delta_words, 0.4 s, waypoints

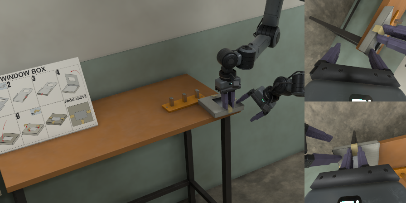R 238 872 1636, 0 100 0, -93 0 -38, 18. L 318 912 1654, -64 66 40, -56 -75 35, 87. Base. Camera 1709, -4 45 89, 100 9 0

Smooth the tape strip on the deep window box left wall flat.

R down 1 away 2 close 3 L right 2 down 4 tipnear 1 tipright 1 close 1 B500500500
